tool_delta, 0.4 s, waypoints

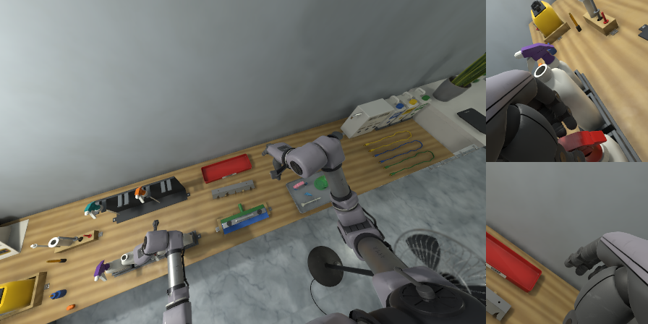R 114 565 299, 0 100 0, -35 0 94, 96, tips 15 -12 123, 26 105 124, 5 106 125, -16 106 122, -40 102 103. L -429 868 8, 1 100 0, 93 -1 37, 24, tips 15 -27 124, 22 -67 125, 5 -66 126, -11 -40 66, -27 -37 60. Base. Camera 1040, 0 88 48, 100 0 0

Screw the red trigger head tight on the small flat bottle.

L500501514500500500487t500494500i500507500m500509500r500500500l500499500
